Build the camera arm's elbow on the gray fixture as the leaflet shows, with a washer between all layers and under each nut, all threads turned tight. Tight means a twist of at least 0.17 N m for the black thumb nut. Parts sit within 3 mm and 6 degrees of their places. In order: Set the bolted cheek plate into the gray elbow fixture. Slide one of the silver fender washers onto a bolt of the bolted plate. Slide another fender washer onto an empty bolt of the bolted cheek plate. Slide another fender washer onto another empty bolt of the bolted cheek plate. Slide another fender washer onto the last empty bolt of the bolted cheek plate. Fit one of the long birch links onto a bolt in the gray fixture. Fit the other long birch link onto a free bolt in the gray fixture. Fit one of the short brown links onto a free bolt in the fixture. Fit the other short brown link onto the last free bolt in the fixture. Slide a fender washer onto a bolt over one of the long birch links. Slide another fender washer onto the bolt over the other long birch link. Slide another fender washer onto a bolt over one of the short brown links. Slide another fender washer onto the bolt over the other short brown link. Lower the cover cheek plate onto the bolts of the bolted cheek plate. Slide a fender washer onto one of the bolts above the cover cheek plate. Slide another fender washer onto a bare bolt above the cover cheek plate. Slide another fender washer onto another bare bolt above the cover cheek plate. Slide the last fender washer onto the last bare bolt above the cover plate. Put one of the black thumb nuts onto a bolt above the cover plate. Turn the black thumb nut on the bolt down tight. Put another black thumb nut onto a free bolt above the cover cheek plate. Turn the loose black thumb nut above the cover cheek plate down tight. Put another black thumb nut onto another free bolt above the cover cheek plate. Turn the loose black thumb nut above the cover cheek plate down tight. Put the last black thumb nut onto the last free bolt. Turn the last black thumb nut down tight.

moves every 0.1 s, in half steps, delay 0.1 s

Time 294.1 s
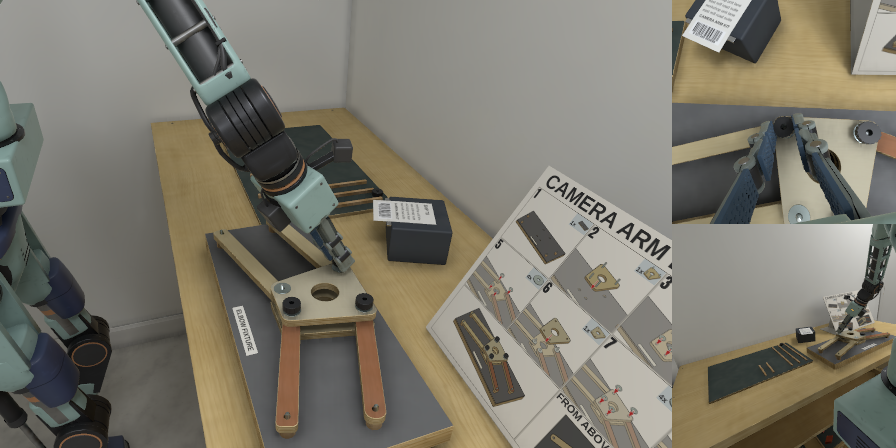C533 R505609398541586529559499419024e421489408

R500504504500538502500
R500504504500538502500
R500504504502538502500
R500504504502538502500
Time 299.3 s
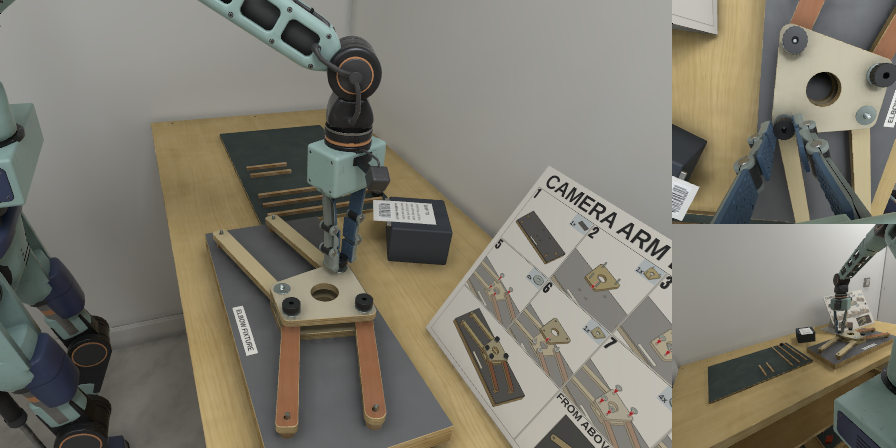C533 R507610400500600500421500438024e427502399

R500500500500610500500
R500500500500610500491e505492522
R500502500500612502500
R500502500500614502500
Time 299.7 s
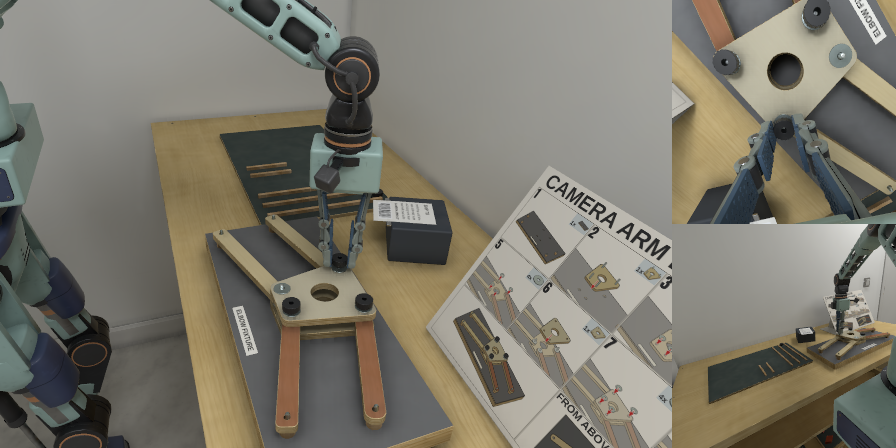C533 R507610400500600500401500516024e428500405

R500502502498612502500
R500502500500610502500
R500502500500604502500
R500502500500566502500
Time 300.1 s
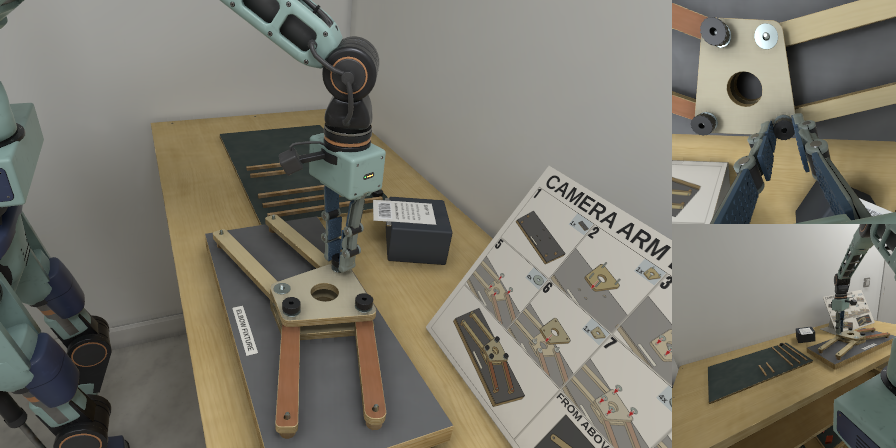C533 R507610400501600500445500584024e430499411

hold
hold
hold
R500502500500546500500
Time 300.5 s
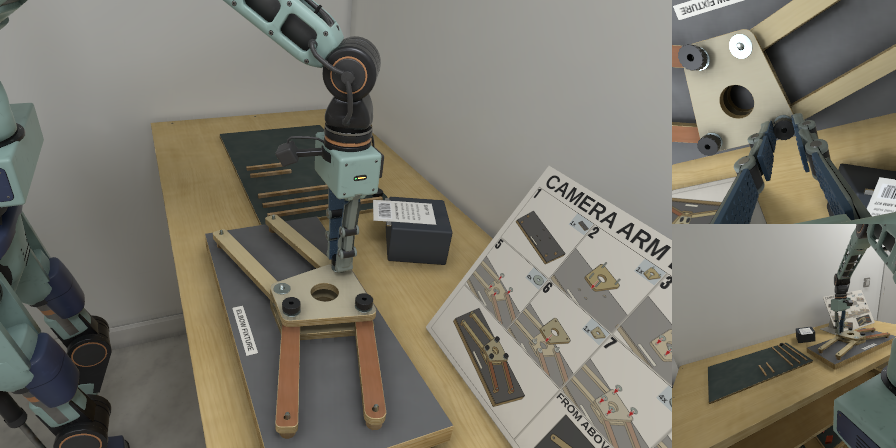C533 R507610400500600500463500593024e430499413

R500502500500594500500
R500502500500612502500
R500502500500612502500
R500502500500610500500
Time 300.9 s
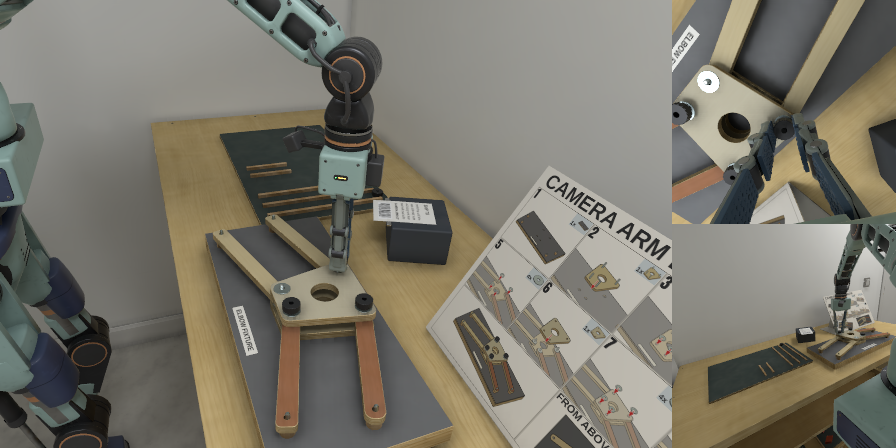C533 R507610400500600500527500596024e431499418

R500502500500610500500
R500502500500612502500
R500502500500612502500
R500502500498612500500
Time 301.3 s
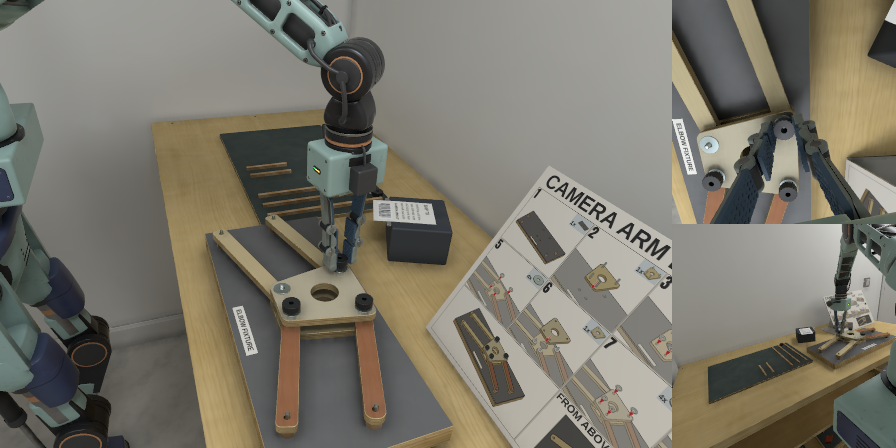C533 R507610400500600500589500545024e433500424

R500502500498612500500
R500502500500612502500
R500502500500612502500
R498502500498610502500
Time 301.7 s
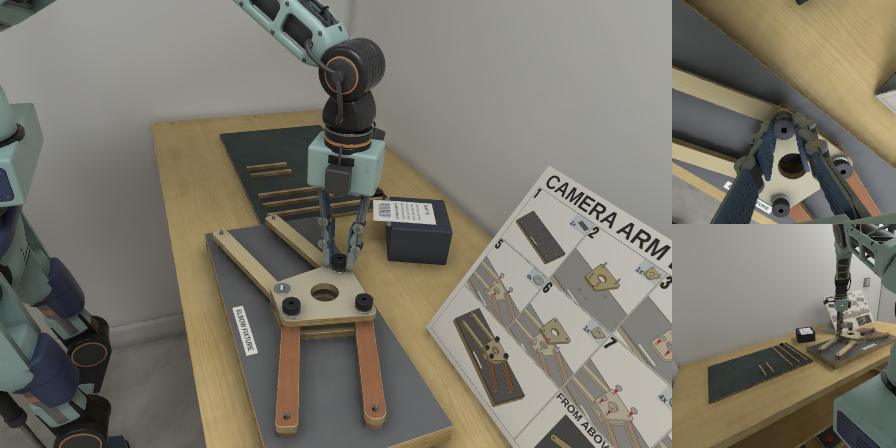C533 R507610400501600501593500463024e434501430

R498502500498602502500
R498502500500564502500
R498502500500524502500
hold
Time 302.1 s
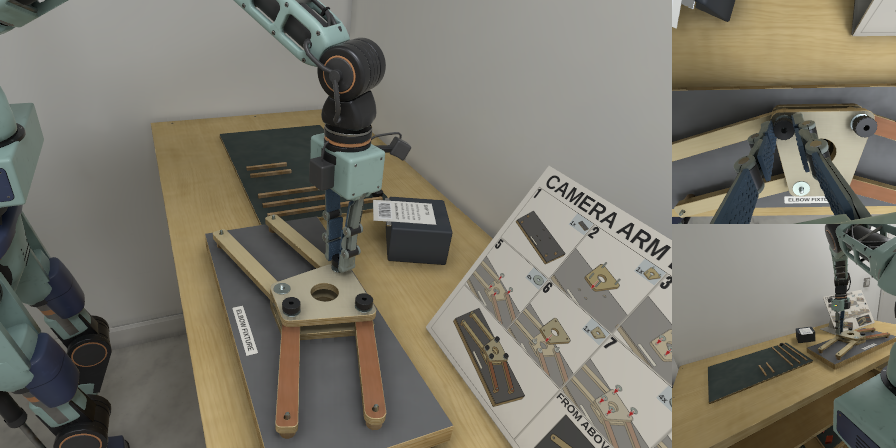C533 R507610400501600500557499418024e435503435

hold
R498502500500456502510
R498502500500414502506
R500502500502396500500
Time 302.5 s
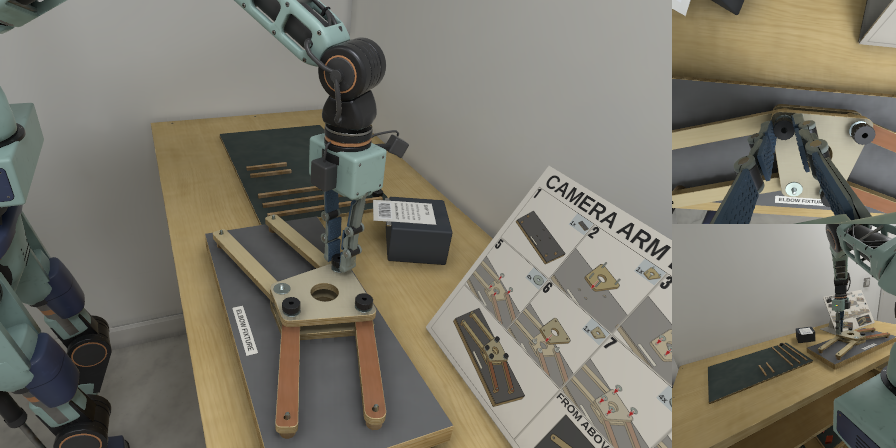C533 R507610400500600500573500431027e435503435

R502498500502396500500
R500498498500396500500
R500500500500396500500
R502500500502396500500
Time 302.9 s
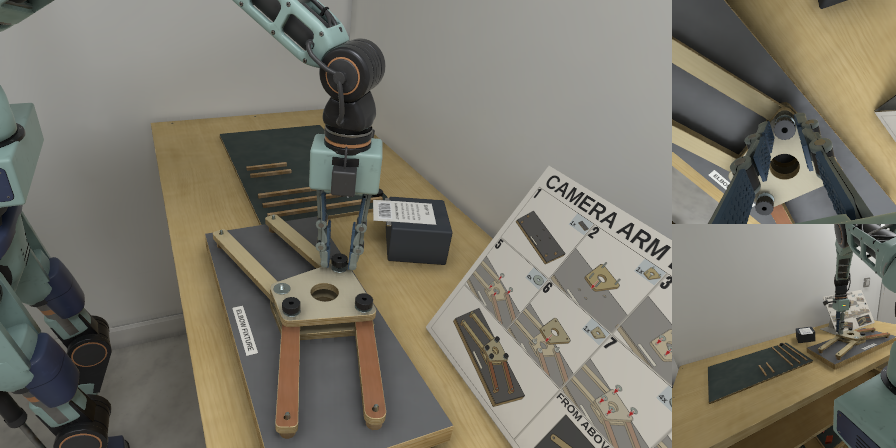C533 R507610400500600500600500502030e434501429

R502498500502396500500
R500498500500396498500
R500500500500398498500
R500500500500396500500
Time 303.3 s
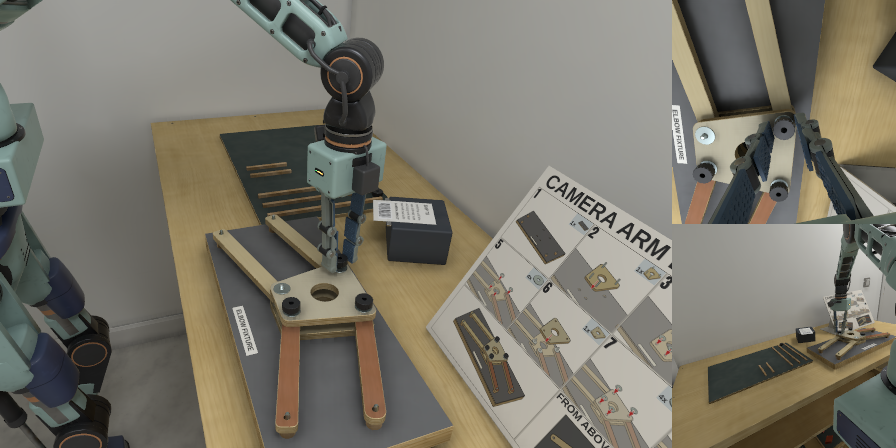C533 R507610400500600500569500572030e432500423

R500500498500396500500
R500500500502396500500
R500500500502396500500
R500500500500396500500
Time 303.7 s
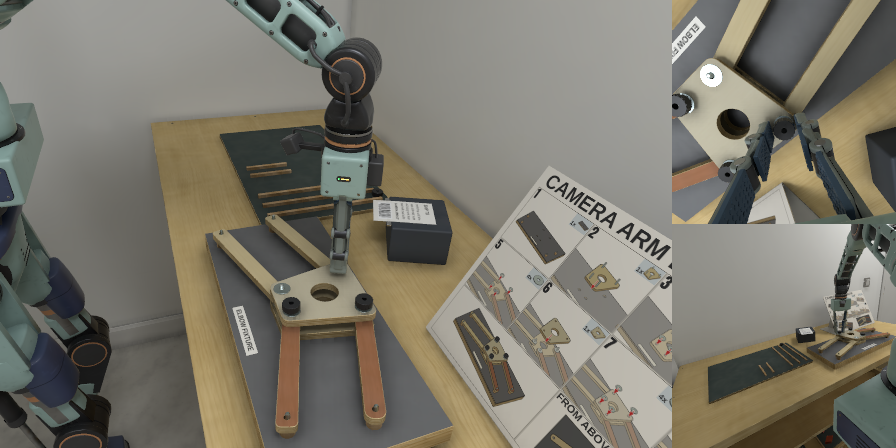C533 R507610400500600500498500600030e431499417

R500500500500398500500
R500500502500398500500
R500500500500398500500
R500500500502396500500
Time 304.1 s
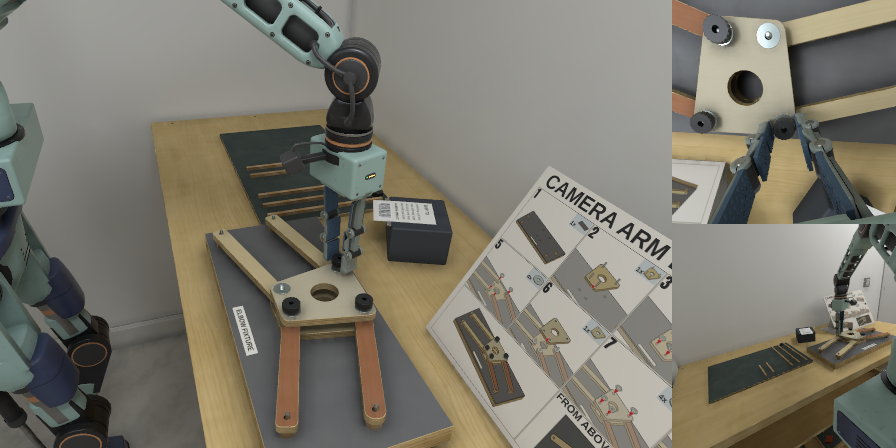C533 R507610400500600500429500570030e430500411

R500500500502396500500
R500500498500398498500
R500500500500396498500
R500500500500396500500
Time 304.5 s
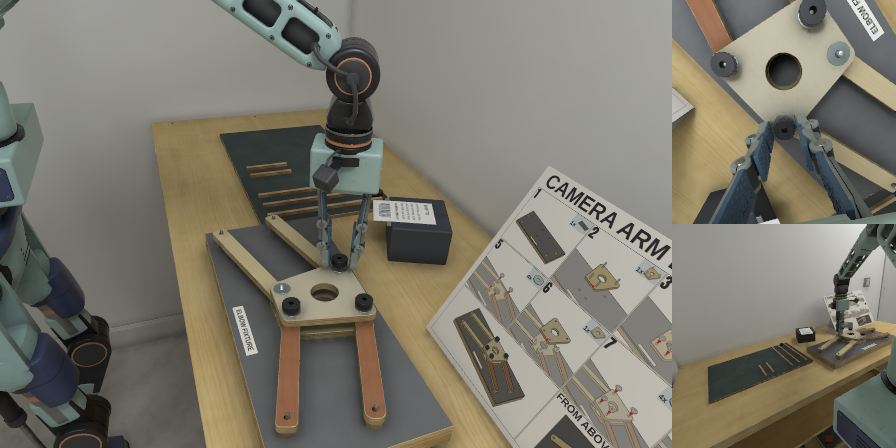C533 R507610400500600500400500500030e429500405

R500500500500410500486e496510470
R500500500500486500500
R500500500500568500500
R500502502500606500500
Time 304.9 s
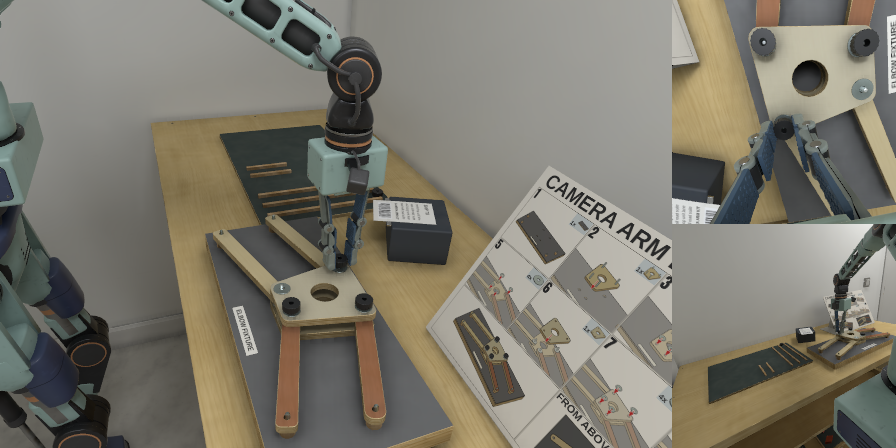C533 R507610400500600500406500467023e428502401

R500502500500612500500
R500502500500612502500
R500502500500610502500
R500502500500610500500
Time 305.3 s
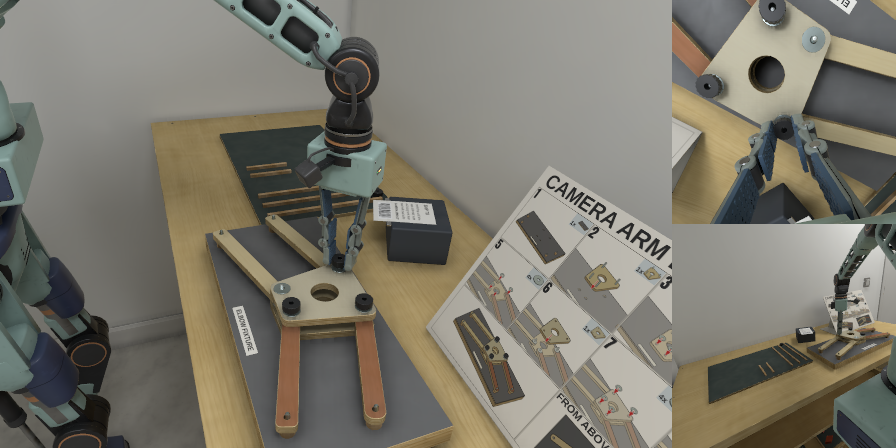C533 R507610400500600500412500548022e429500407

R500502502500612502500
R500502500500612502500
R500502500500612502500
R500502500500612502500
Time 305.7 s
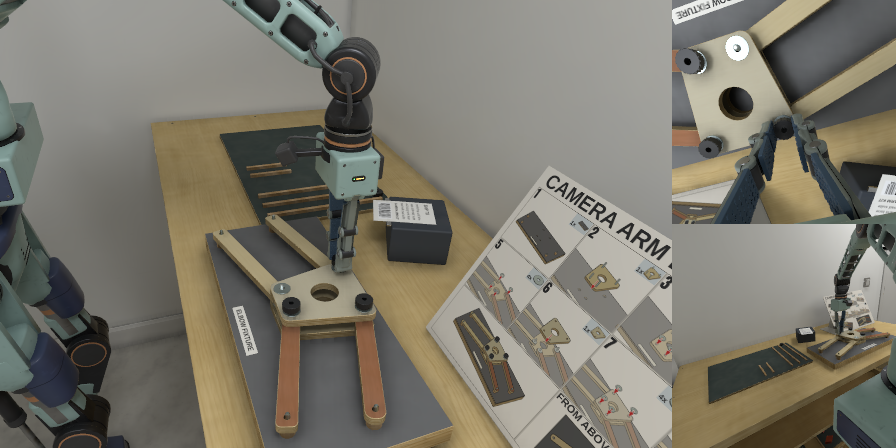C533 R507610400501600500476500597022e430499413

R500502500500612502500
R500502500500612502500
R500502500500612502500
R500502500500610502500
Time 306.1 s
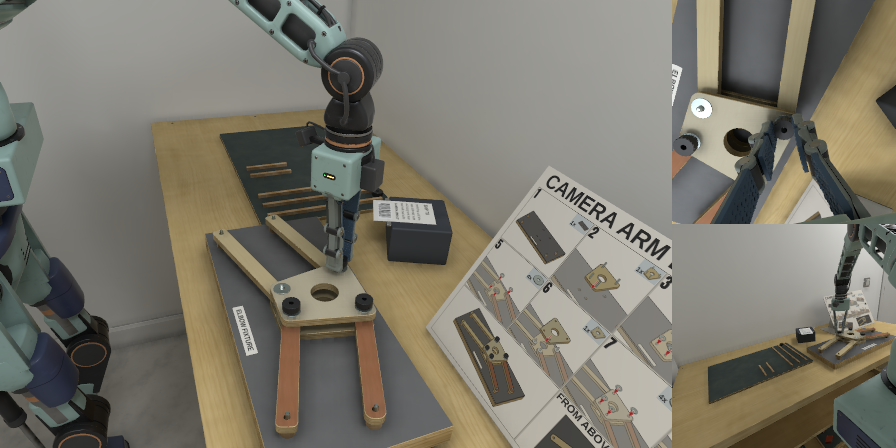C533 R507610400500600500557500582022e432499420

R500502500498610500500
R500502500498610502500
R500502500500612502500
R500502500500612502500
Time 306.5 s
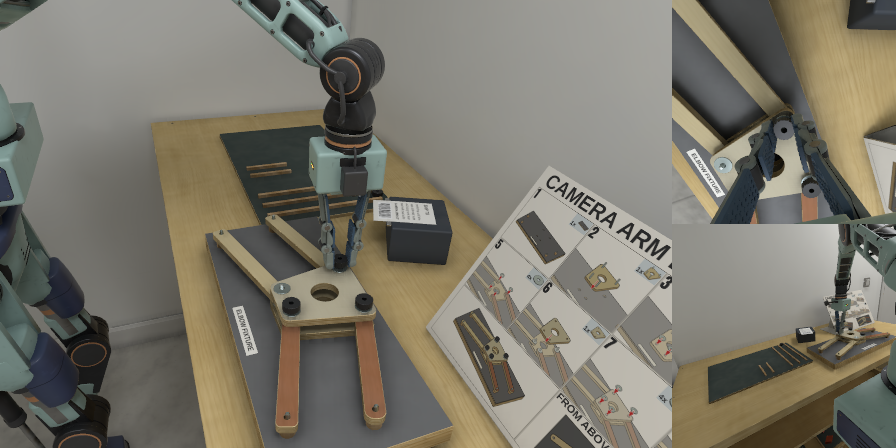C533 R507610400500600500599500513022e433500426

R500502500498610502500
R500502500498612502500
R500502500500612502500
R500502500500612502500
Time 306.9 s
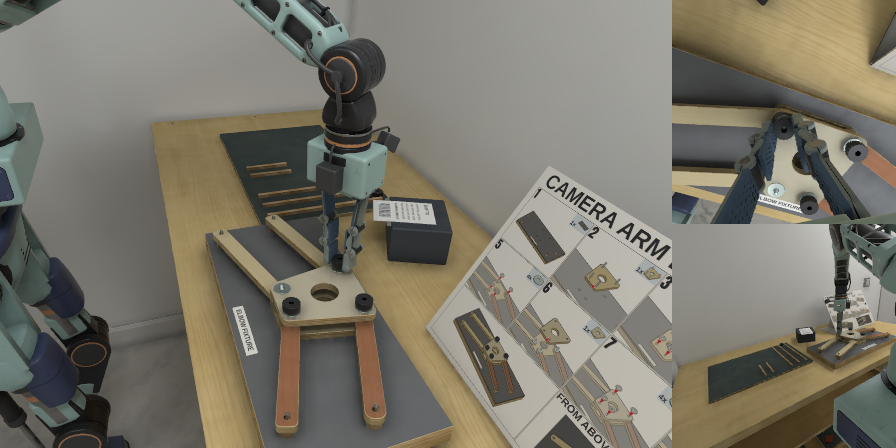C533 R507610400501600500576500435022e434502433

R500502500500604502500
R500502500500564502500
R500502500500522502500
hold
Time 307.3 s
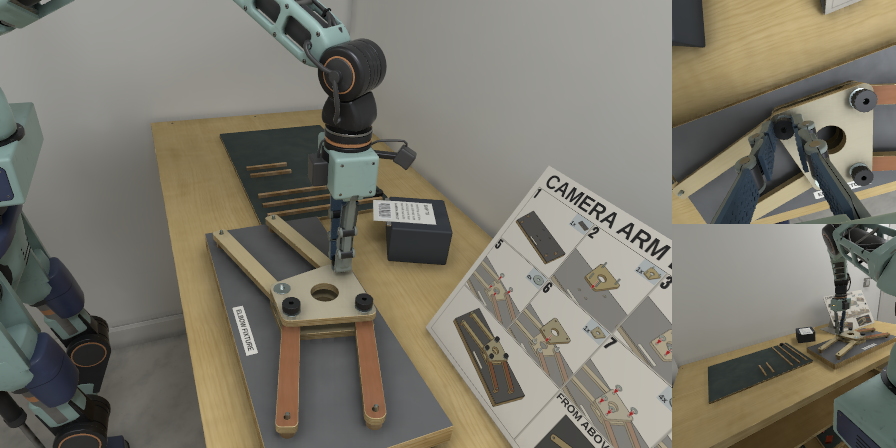C533 R507610400500600500526500403022e436505437

hold
R500502500500454500510
R500502500500408500508
R500502500500390500500
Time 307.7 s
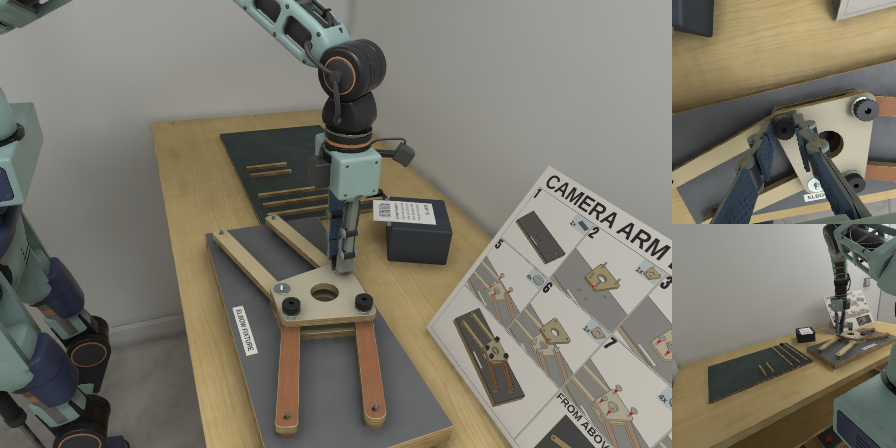C533 R507610400500600500547500412029e435504437

R500500500500388500500
R500498500500390500500
R500498500502390500500
R500500500502390500500
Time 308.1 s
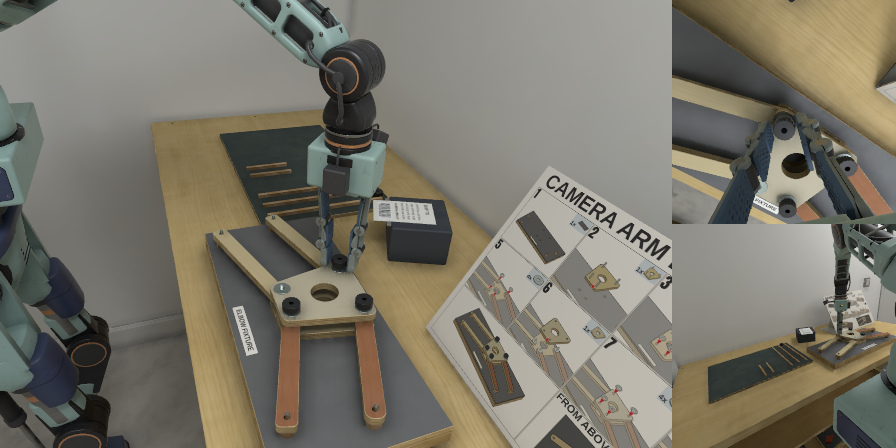C533 R507610400500600500597500476030e434502431

R500500500500390500500
R500498500500390500500
R500498500500388500500
R500500498502390500500
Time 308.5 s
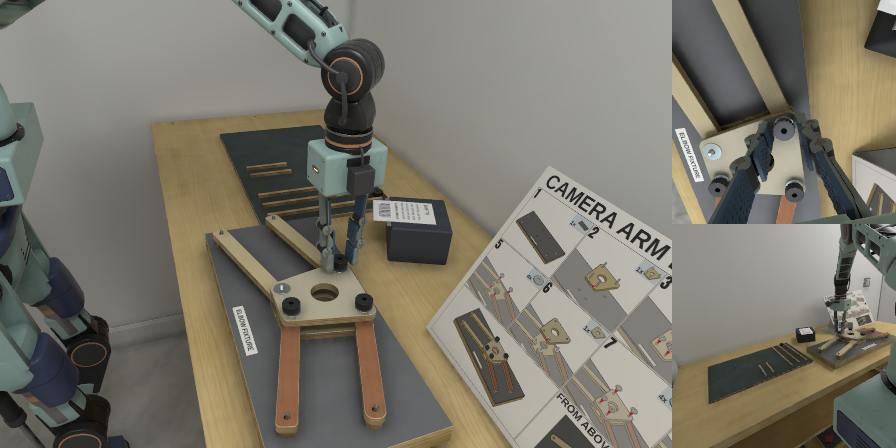C533 R507610400500600500583500556030e433500425

R500502500502390500500
R500500500500390500500
R500500500500390500500
R500500500502390500500
